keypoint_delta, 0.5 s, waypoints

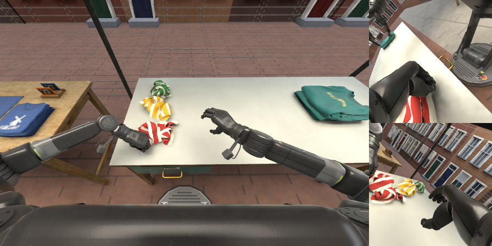R 109 463 329, -33 83 45, -48 -56 68, 60, tips 15 9 124, 21 85 126, 4 84 125, -13 85 122, -27 87 109. L -217 604 263, 0 100 0, -99 0 16, 0, tips 14 -39 125, 21 -51 126, 5 -50 126, -13 -47 122, -27 -49 110. Base. Head 0 54. Camera 1445, 0 81 58, 100 0 0

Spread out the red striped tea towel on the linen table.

R502500500502503497498497503t500500500i501500500m500500500r500499500l500500500 L502486502500500500500500500t504465482i499519491m500511494r500499500l500500500 B500500500 E499500
